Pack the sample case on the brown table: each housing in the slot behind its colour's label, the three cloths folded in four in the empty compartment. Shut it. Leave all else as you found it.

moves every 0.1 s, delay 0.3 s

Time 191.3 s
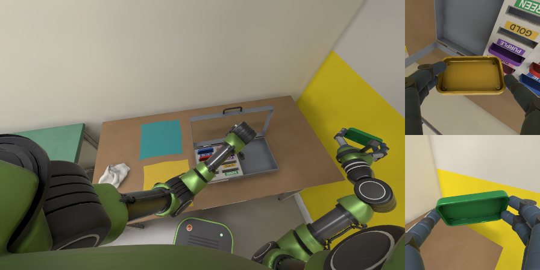C558 R636624323569518570572489431091t500445646i512557646m488550647e547652229 L538689350532585541416545471088t500554645i512455648m488443647e470644277

L495525489505505519500
L494523491505505518500
L493521492505504518500
L493518492505504517500
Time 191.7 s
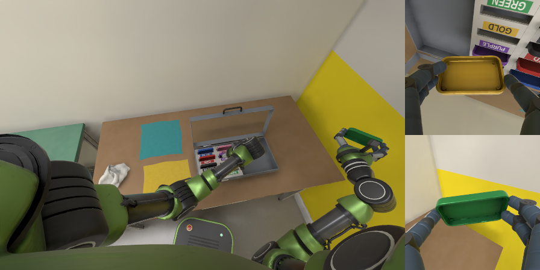C558 R636624323569518570572489431091t500445646i512557646m488550647e547652229 L537698345515588546405526481088t500554645i512455648m488443647e473643274

L493516493504504515500
L494516494503504513500
L495519495503503510500
L497520496502502506500
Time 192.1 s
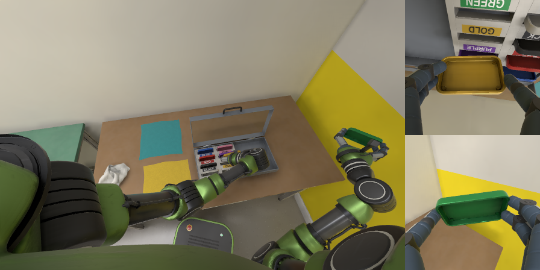C558 R636624323569518570572489431091t500445646i512557646m488550647e547652229 L534706342496586551401503488088t500554645i512455648m488443647e480641274

L497519497501501503500
L498513499
hold
hold
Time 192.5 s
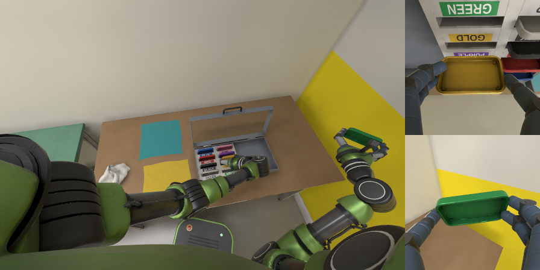C558 R636624323569518570572489431091t500445646i512557646m488550647e547652229 L533713341490584553401494491088t500554645i512455648m488443647e483639274

hold
L499499499
hold
L499500499501500500500
L499502500502500500500
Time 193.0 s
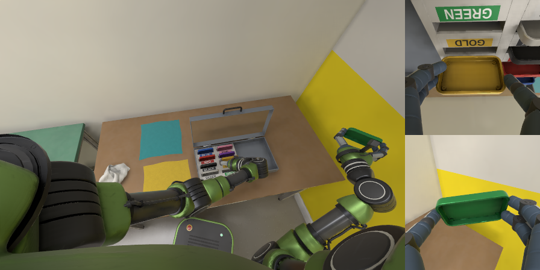C558 R636623323569518570572489431091t500445646i512557646m488550647e547652229 L533715341490584553401494491088t500554645i512455648m488443647e485638275

L499504500504500501500
L500505500505499501500
L500505500505499501500
L500506500
L499506499502500500500
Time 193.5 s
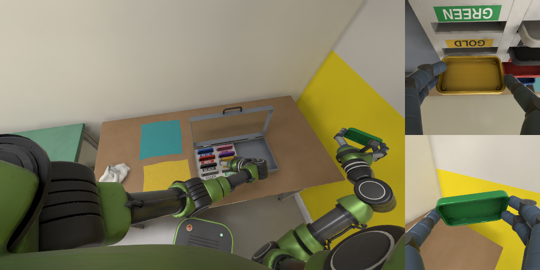C558 R636624323569518570572489431091t500445646i512557646m488550647e547652229 L533716341489582556401493490088t500554645i512455648m488443647e486637275

L499506499
L498506499
L499506499
L499506499
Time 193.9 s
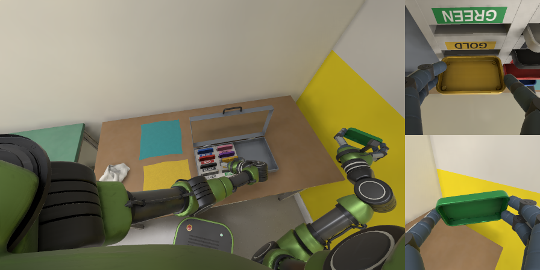C558 R636624323569518570572489431091t500445646i512557646m488550647e547652229 L533719342488580559401493489088t500554645i512455648m488443647e489635276

L499506499
L499506499
L499506499
L498506499
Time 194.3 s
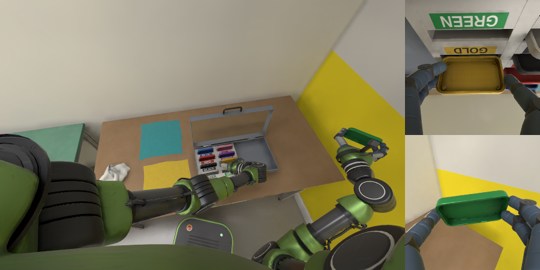C558 R636623323569518570572489431091t500445646i512557646m488550647e547652229 L533721342488580559401493489088t500554645i512455648m488443647e491634277

L499506499
L499506500
hold
hold
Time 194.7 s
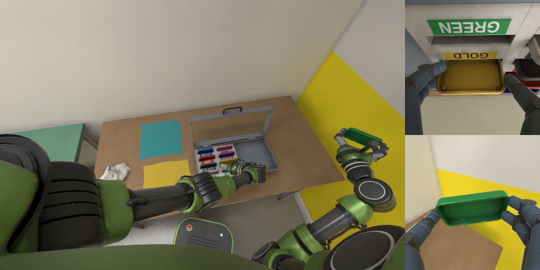C558 R636624323569518570572489431091t500445646i512557646m488550647e547652229 L533724342488580559401493489088t500554645i512455648m488443647e493632278

hold
hold
hold
L498499498
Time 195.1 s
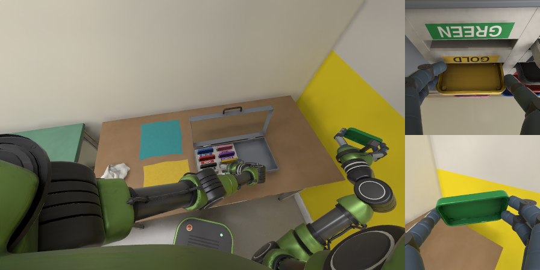C558 R636624323569518570572489431091t500445646i512557646m488550647e547652229 L533725342488580559401493489088t500554645i512455648m488443647e496629280

Lt500495500m500509501
Lt500499500m500501500
Lt500501500i500498500m500499500
Lt500502500i500497500m500497500
Lt500504500i500495500m500497500
Lt500507500i500489500m500493500
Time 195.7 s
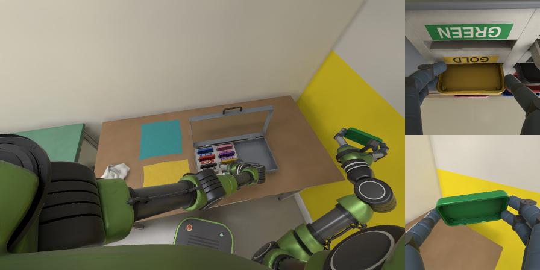C558 R636624323569518570572489431091t500445646i512557646m488550647e547652229 L533725342488580559401493489089t500555645i512455648m488442646e496629279

Lt500507500i500486499m500495500
Lm500499500
Lm500502500
hold
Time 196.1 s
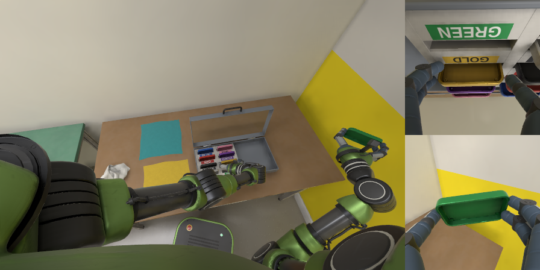C558 R636624323569518570572489431091t500445646i512557646m488550647e547652229 L533725342488580559401493489098t500559645i512449648m488438646e496629279

hold
Li500499500
hold
hold
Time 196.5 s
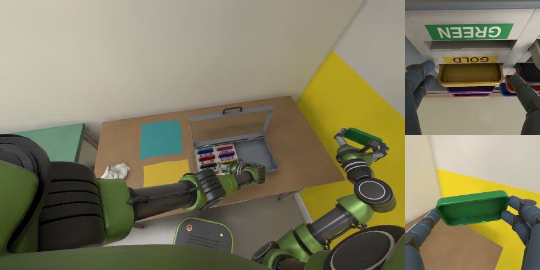C558 R636624323569518570572489431091t500445646i512557646m488550647e547652229 L533725342488580559401493489109t500564645i512439647m488437646e496629279

hold
hold
L498499500
hold
L498499500
L498499500
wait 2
L499494498
L499488496
L499482494
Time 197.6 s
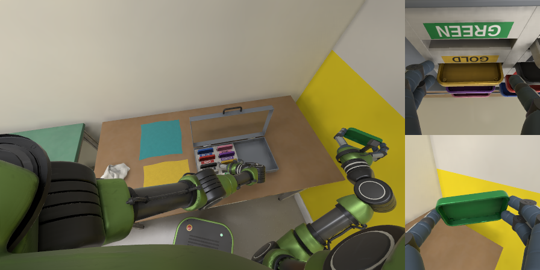C558 R636624323569518570572489431091t500445646i512557646m488550647e547652229 L533725342488580559401493489109t500564645i512438647m488437646e496629280

L499477493501499499500
L499475494502498497500
L498475497503496494500
L496478501505495492500
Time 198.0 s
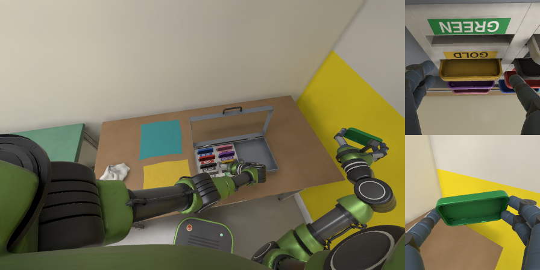C558 R636624323569518570572489431091t500445646i512557646m488550647e546652229 L533722341488580559401493489109t500564645i512438647m488437646e491633277

L495481505506493490500
L493483506507492488500
L491483506507491486500
L488483505506490486500
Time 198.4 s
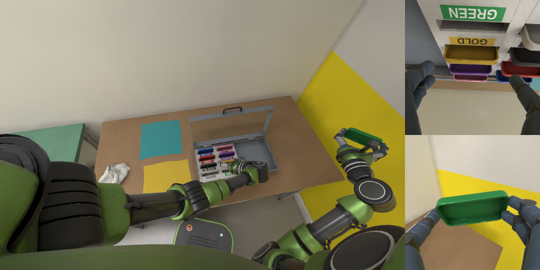C558 R636624323569518570572489431091t500445646i512557646m488550647e547652229 L533713341491578562401501484109t500564645i512438647m488437646e482640272

L487483505506489485500
L485485505505487485500
L483487504504486484500
L481490503503486484500
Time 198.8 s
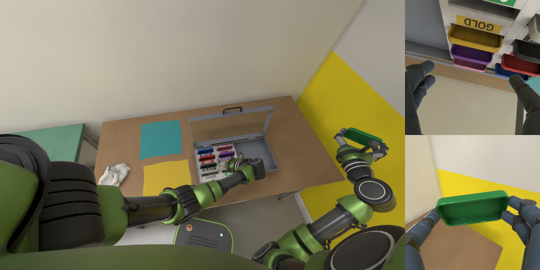C558 R636624323569518570572489431091t500445646i512557646m488550647e547652229 L530707343496574567405519474109t500564645i512438647m488437646e474644269

L480492503502485484500
L480495502501485485500
L480497501500484485500
L480498500499484486500
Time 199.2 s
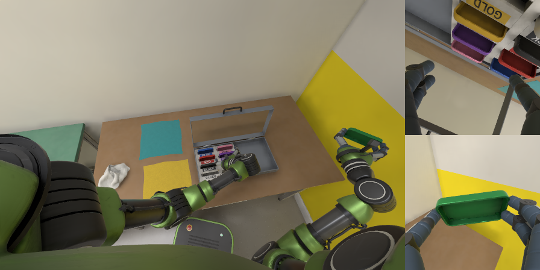C558 R636624323569518570572489431091t500445646i512557646m488550647e547652229 L525703345499572570415535462109t500564645i512438647m488437646e468647268

L479498500499484486500
L479499500498483487500
L478499499498483487500
L478499499498482488500
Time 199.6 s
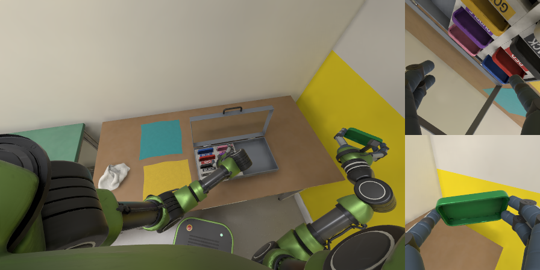C558 R636623323569518570572489431091t500445646i512557646m488550647e547652229 L518702345498572569434551445109t500564645i512438647m488437646e460649265

L478498498498482489500t500499500m500501500
L477497498497481489500t500495501i500503501m500504501
R498499499 L476497497497481490500t500497500i500502500m500503500
R494502501499499500500 L476497497497481490500t500497500i500502500
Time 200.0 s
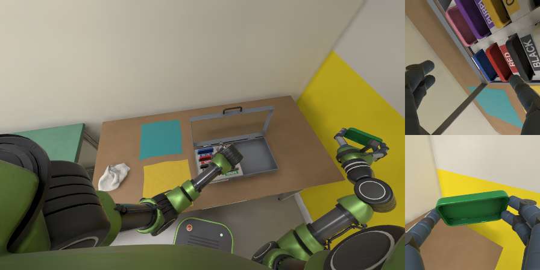C558 R636624323569518570572489431091t500445646i512557646m488550647e547652229 L511702345496574567453558433109t500564645i512438647m488437646e456650263

R488506504499497501500 L475497497497481491500m500502500
R481510507498495501500 L475497498497481491500t500497500i500501500m500502500
R475514510497494502500 L475497497497481491500t500494501i500504501m500505501
R468518513496492502500 L475497497497481491500t500499500i500499500m500501500
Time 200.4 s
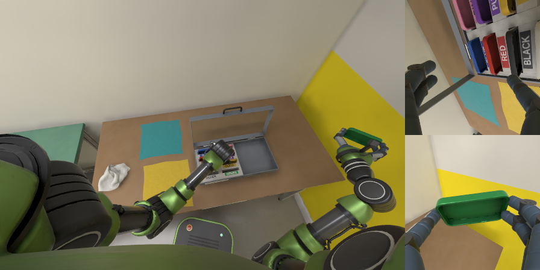C558 R635624324569519570572489432091t500445646i512557646m488550647e546652228 L502701344489577562481560422102t500560646i512440647m488441647e451651261

R463522514495491502500 L475497497498481490500t500496500i500503500m500503500
R458524516495489502500 L476497496498481490500t500501499i500501499m500501499
R455526516494488503500 L476497496498481490500t500499500i500500499m500501500
R454527517494487503500 L476497496497481490500t500494500i500503500m500504500
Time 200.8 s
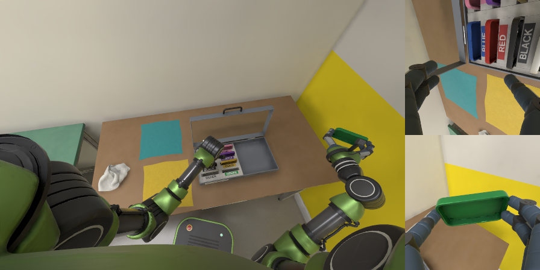C558 R628629327564522574577488437091t500445646i512557646m488550647e544652226 L494700344485581557503558419096t500556646i512442647m488443647e448651259

R453528518494487503500 L476497496497481490500t500499500i500499500m500501500
R452529518494487503500 L477496496498481490500t500497500i500503500m500503500
R452529517494487503500 L477497496498481491500t500501500i500503500
R452528515494487503500 L477497495497481491500i500504500
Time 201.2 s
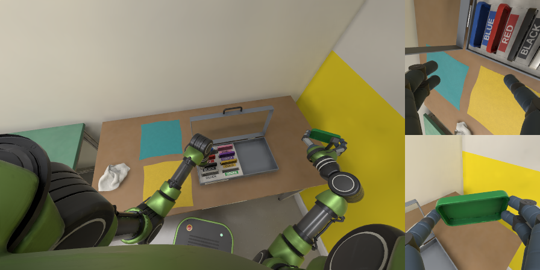C558 R612638333552530580585487449091t500445646i512557646m488550647e542651222 L486699342482584551529554421093t500554646i512443647m488445647e445652256

R451529514494487503500 L477496495497481491500t500498500i500501500m500502500
R451529513494487503500 L477496495497480490500t500493500i500503500m500504500
R450529511495487503500 L478496496498480490500t500500499i500501500m500501500
R450529509495488502500 L477496495498480491500t500497500i500504500m500503500
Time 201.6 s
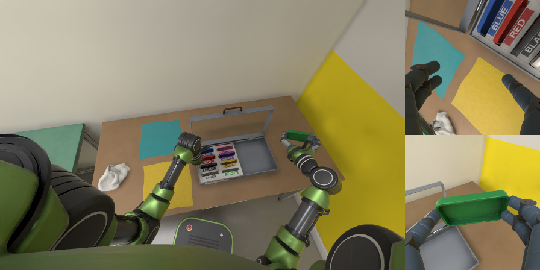C558 R595649340538537584592486464091t500445646i512557646m488550647e542651219 L478698341482588543553546429089t500553646i512446647m488448647e442652252

R450530507496488502500 L477496495497481491500t500499500
R451531505497489502500 L477496495497481491500t500497500i500501500m500501500
R451531503497489502500 L477497494497481491500t500494500i500503500m500504500
R450531499498489502500 L478497494498481492500t500499500i500501500m500501500
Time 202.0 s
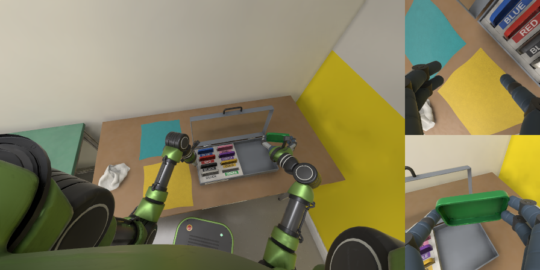C558 R575661345523545587597487481091t500445646i512557646m488550647e544650216 L469697339483592535576535445083t500550645i512449647m488451647e441652247

R450531494498490502500 L478496495498481492500t500496500i500504500m500504500
R451531489499491502500 L478496495498481492500t500501500m500502500
R453531485499491502500 L479496495497481492500t500497500i500502500
R457535480500491502500 L480497495498482493500t500494500i500504500m500504500
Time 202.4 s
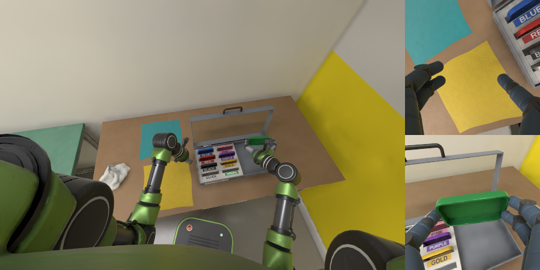C558 R559671346512548587599489493091t500445646i512557646m488550647e545650214 L462696337486595529589525462076t500545645i512451647m488453647e441652244

R463539478501491502500 L481497496498483493500t500499500i500501500m500501500
R472545477501492502500 L482497495498485493500t500496500i500504500m500504500
R481548479502493503500 L484497495498486493500t500501500
R490549481503495504500 L485497496499487494500t500498500i500502500m500502500
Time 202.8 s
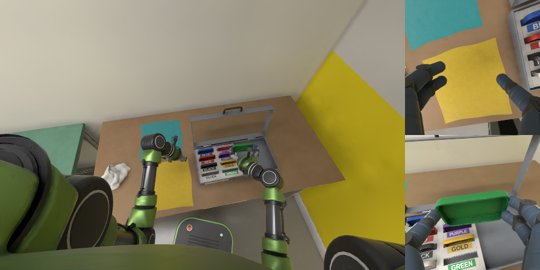C558 R541685341500549587599491505091t500445646i512557646m488550647e548649207 L454695336490597522598514485069t500542646i512455647m488456647e442651241

R497548483504497505500 L487497497499488495500t500493500i500504500m500504500
R501543485504498504500 L489497497499490496500t500499500i500501500m500501500
R503537489504499503500 L491498497499491497500t500496500i500504500m500504500
R503529493503500502500 L493498497499493497500t500502500m500502500
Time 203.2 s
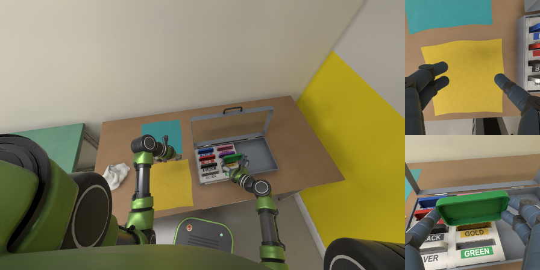C558 R534702334491546588599495513091t500445646i512557646m488550647e548648206 L448694335495598519600505502066t500541646i512457647m488458647e444651239

R502522496 L494499497500494498500i500503500
R501513498 L496499498
hold
hold
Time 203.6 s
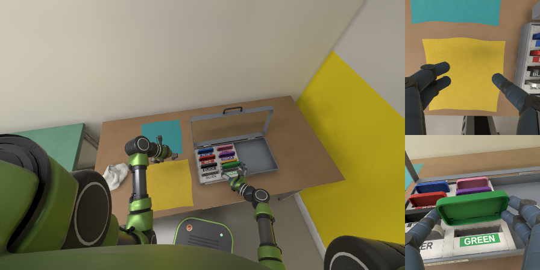C558 R535714331489542590599498514091t500445646i512557646m488550647e547649208 L446694334497598517599501512059t500537646i512460647m488461647e445651238

hold
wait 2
R499498499 L501500499
L502500499
hold
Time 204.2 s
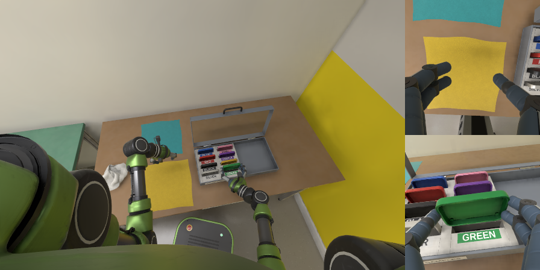C558 R535717330489542590599498513091t500445646i512557646m488550647e547649209 L445693334497598517599500515060t500539646i512461647m488462647e445651238

hold
hold
hold
R501502499
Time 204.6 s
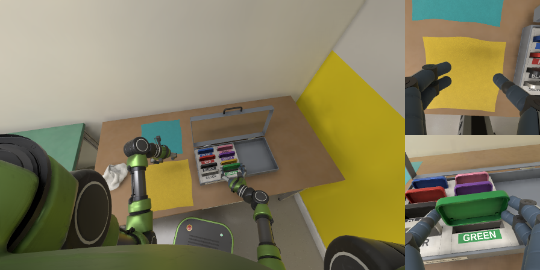C558 R535717330489542590599498513091t500445646i512557646m488550647e547649209 L445694334497598517599501515060t500539646i512461647m488462647e445651237

R503504499499501501500
R504505500
R504505500498501501500
R503505500
R501506499
R500506499
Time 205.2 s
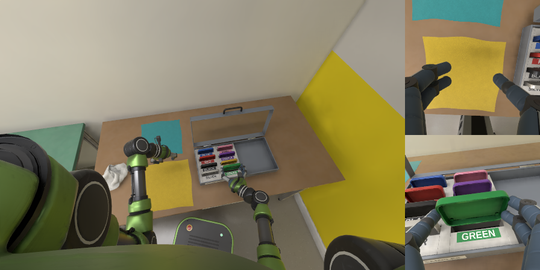C558 R535718330489542590599499513091t500445646i512557646m488550647e547649210 L445694334497598517599500515060t500539646i512461647m488462647e445651237

R500506499
R500506499
R500506499
R500506499
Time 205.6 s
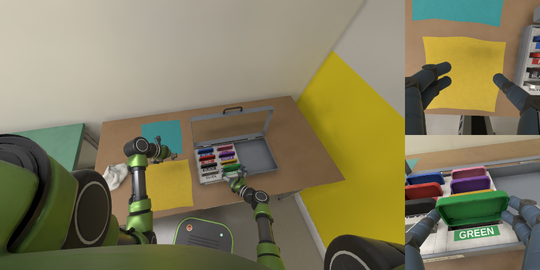C558 R536721330489544589599500512091t500445646i512557646m488550647e547650211 L445694334497598517599500515060t500539646i512461647m488462647e445651237

R500506499
R500506499
R500506499
R500506499
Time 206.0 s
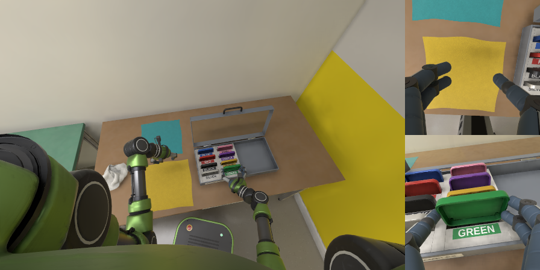C558 R536723330489544589599500512091t500445646i512557646m488550647e547650212 L445694334497598517599500515060t500539646i512461647m488462647e445651237

R500506499
R500505499
hold
hold
